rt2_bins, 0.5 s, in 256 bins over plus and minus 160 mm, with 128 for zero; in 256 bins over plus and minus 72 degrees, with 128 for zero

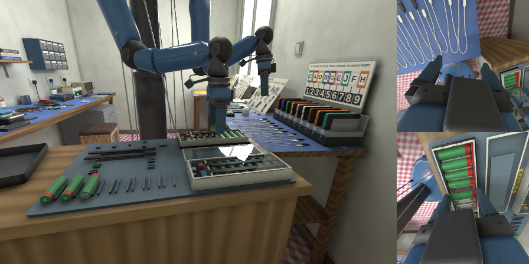R 469 41 928, 0 0 -100, 95 -31 0, 64. L 380 360 1007, 13 6 -99, 65 -76 4, 94. Base. Camera 926 -296 1102, -81 48 -33, 51 86 1

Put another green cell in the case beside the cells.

0 127 128 115 128 127 127 120 128 128 128 128 128 128 0 128 128 128
